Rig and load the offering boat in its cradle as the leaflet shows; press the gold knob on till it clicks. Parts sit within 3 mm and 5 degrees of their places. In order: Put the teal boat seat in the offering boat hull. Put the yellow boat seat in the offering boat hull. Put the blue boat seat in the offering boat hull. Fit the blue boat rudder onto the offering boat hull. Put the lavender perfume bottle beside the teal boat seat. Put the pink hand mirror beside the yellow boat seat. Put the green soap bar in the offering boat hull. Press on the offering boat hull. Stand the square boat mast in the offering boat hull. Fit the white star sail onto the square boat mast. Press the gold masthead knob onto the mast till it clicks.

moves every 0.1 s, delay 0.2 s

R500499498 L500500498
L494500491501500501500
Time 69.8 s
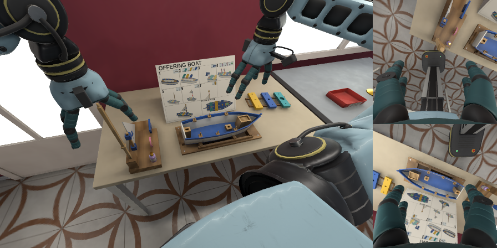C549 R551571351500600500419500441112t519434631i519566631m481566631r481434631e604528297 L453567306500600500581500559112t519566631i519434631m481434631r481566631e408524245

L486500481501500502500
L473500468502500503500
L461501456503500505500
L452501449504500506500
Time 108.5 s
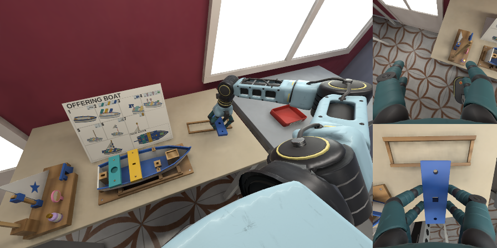C549 R542639368500600500599500516037t519474630i519528631m481527631r481474631e594560318 L359565236463589528578513561112t519566631i519434631m481434631r481566631e397554156

R501470499e500471500 L501470499e500470500
R500471499e499472501 L501471499e500471500
R500473499e499473501 L501474499e500472499
R500478499e498475501 L500479499e502474498
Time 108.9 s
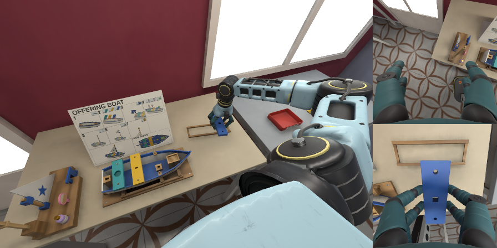C549 R542639368500600500599500516037t519474630i519528631m481527631r481474631e594560318 L359564236463589528578513561112t519566631i519434631m481434631r481566631e397554156

R500485499e499482501 L500486498e502482498
hold
R501497499 L501497498
L501498499
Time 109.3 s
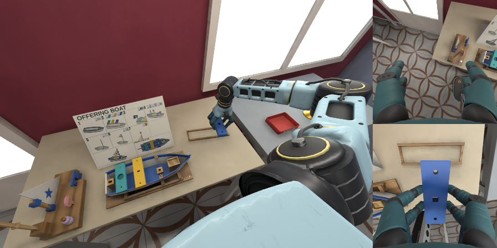C549 R542641368500600500599500516037t519474630i519528631m481527631r481474631e594560318 L359566236463589528578513561112t519566631i519434631m481434631r481566631e398554156

hold
hold
hold
B501503500
B504510500
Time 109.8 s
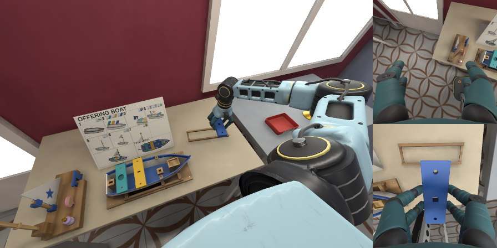C549 R542641368500600500599500516037t519474630i519528631m481527631r481474631e594560318 L359566236463589528578513561112t519566631i519434631m481434631r481566631e398554156

B508520500
B512530500
B515539500
B518547500
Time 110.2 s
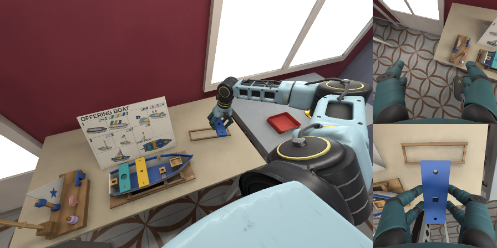C549 R541641368500600500599500516037t519474630i519528631m481527631r481474631e593560318 L359565235463589528578514561112t519566631i519434631m481434631r481566631e397554156

B520553500
B522556500
B523559501
B523560501
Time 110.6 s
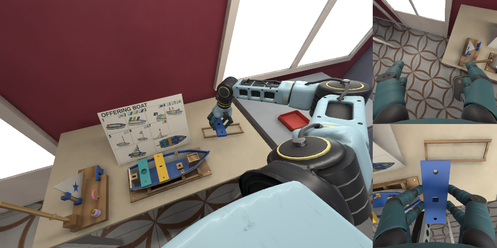C549 R542641368500600500599500516037t519474630i519528631m481527631r481474631e597560319 L359566235463589528578513561112t519566631i519434631m481434631r481566631e401554157

B522559500
B521556500
B520552500
Rt500523492m500460480 B518547500
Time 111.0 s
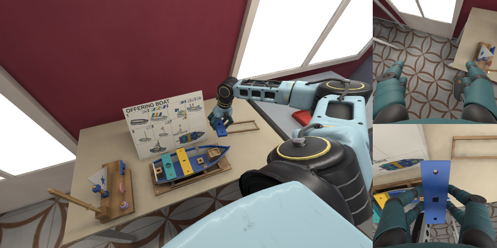C549 R542641368500600500599500516037t519474630i519528631m481527631r481474631e598560319 L359566236463589528578513561112t519566631i519434631m481434631r481566631e402554157

B515539500
B512531500
B508521500
B504511500
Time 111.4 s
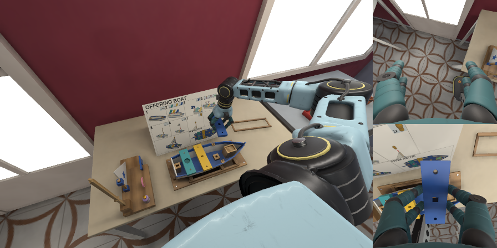C549 R543641368501600500599499516037t519474630i519528631m481527631r481474631e598560319 L360567236464589528578513561112t519566631i519434631m481434631r481566631e401554157

hold
hold
hold
hold
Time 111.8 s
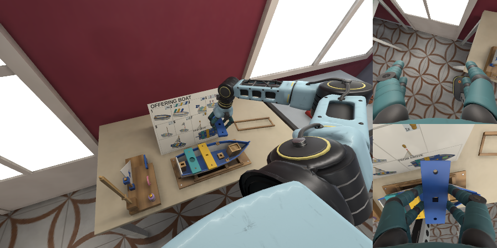C549 R543641368500600500599500516037t519474630i519528631m481527631r481474631e595560318 L360566236463589528578513561112t519566631i519434631m481434631r481566631e399554156

hold
hold
hold
hold
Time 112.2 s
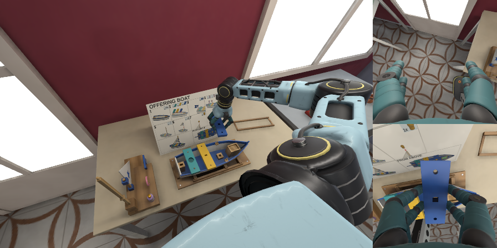C549 R542641368500600500599500516037t519474630i519528631m481527631r481474631e594560318 L359566236463589528578513561112t519566631i519434631m481434631r481566631e398554156

hold
hold
hold
hold
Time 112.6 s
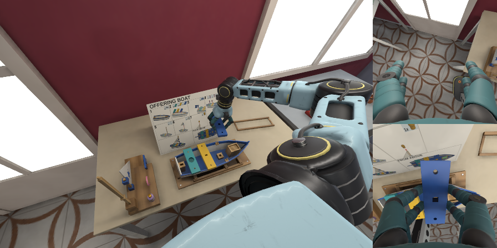C549 R542641368500600500599500516037t519474630i519528631m481527631r481474631e594560318 L359566236463589528578513561112t519566631i519434631m481434631r481566631e398554156

hold
R505502488500498500500
R510506477499496501500
R516512462499493501500
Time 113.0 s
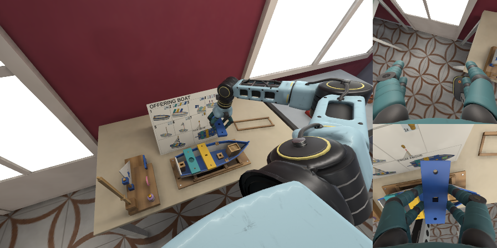C549 R542641368500600500599500516037t519474630i519528631m481527631r481474631e594560318 L359566236463589528578513561112t519566631i519434631m481434631r481566631e398554156

R519517453499490501500
R517524452500489500500
R513529458500490500500
R508531471500492500500
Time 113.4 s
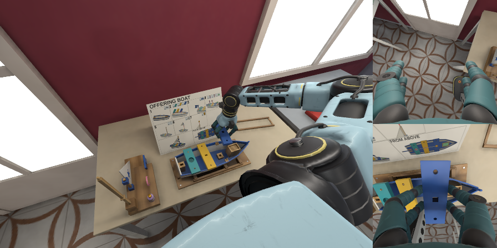C549 R547645356500600499597500524037t519474630i519528631m481527631r481474631e598555314 L359566236463589528578513561112t519566631i519434631m481434631r481566631e398554156

R504529483500495500500
R502524492
R501518496
R501511498
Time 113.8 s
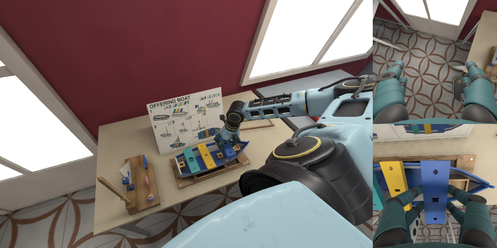C549 R549655348500600500595500532037t519474630i519528631m481527631r481474631e600554313 L359566236463589528578513561112t519566631i519434631m481434631r481566631e398554156

hold
hold
hold
hold
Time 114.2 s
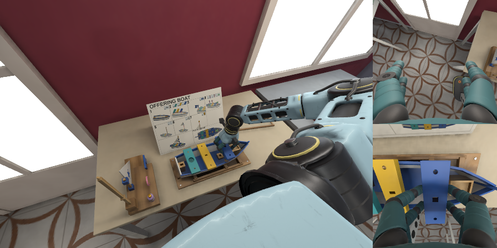C549 R549659347500600500595500532037t519474630i519528631m481527631r481474631e599556313 L359566236463589528578513561112t519566631i519434631m481434631r481566631e398554156

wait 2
R500500499
R498502498501499499500
R496503498501499498500
R495504498501498498500
R495504498500499498500
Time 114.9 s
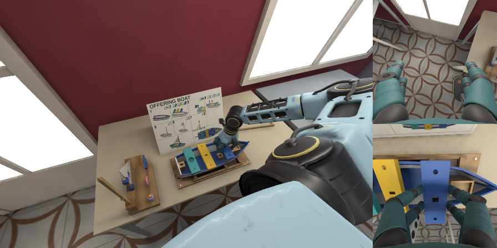C549 R549659347500600500594500533037t519474630i519528631m481527631r481474631e599557313 L359566236463589528578513561112t519566631i519434631m481434631r481566631e398554156

R496505498500499499500
R498506498500499499500
R499507498
R500507498
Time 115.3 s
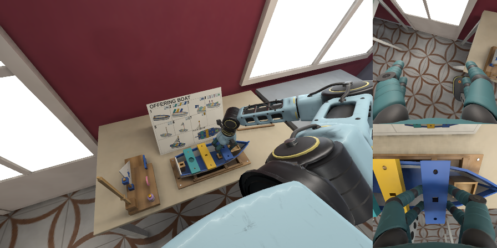C549 R547661347502600500594498534037t519474630i519528631m481527631r481474631e598559314 L359566236463589528578513561112t519566631i519434631m481434631r481566631e398554156

R501507499
R501507499t500522493i500460480m500460479
R500508499
R500507499
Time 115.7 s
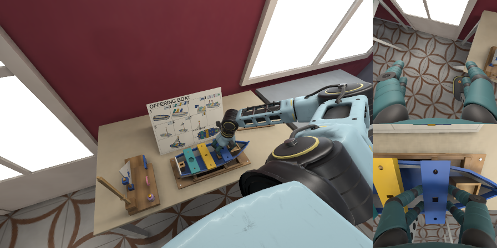C549 R547663347503600500594497534037t519474630i519528631m481527631r481474631e597561315 L359566236463589528578513561112t519566631i519434631m481434631r481566631e398554156

R500507499
R500507499
R500507499
R500506499
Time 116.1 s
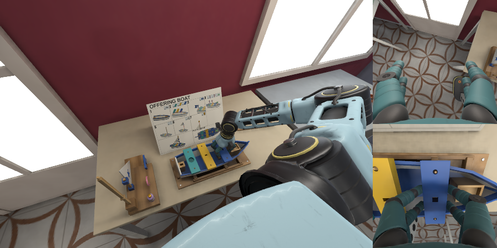C549 R547666347503600500594497534037t519474630i519527631m481527631r481474631e596562315 L359566236463589528578513561112t519566631i519434631m481434631r481566631e398554156

R500499499
hold
hold
hold
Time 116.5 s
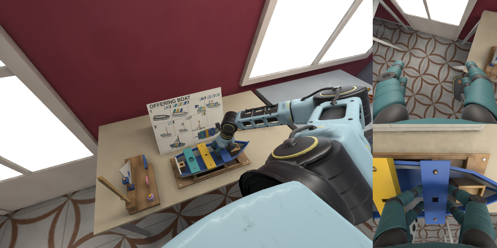C549 R547666347503600500594497534037t519474630i519527631m481527631r481474631e596563316 L359566236463589528578513561112t519566631i519434631m481434631r481566631e398554157

hold
hold
Rt500514497i500475491m500474491r500524492
R501500499t500502500i500496499m500495499r500504499
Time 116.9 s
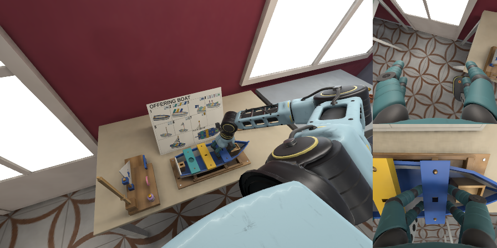C549 R547666347503600500594497534037t519474630i519527631m481527631r481474631e596563316 L359566236463589528578513561112t519566631i519434631m481434631r481566631e398554156

Rt500498500i500502500m500502500r500498500
Rt500497500i500504500m500504500r500497500
Rt500495500i500505500m500506500r500495500
Rt500494500i500506500m500506500r500494500
Rt500496500i500503500m500504500r500496500
hold
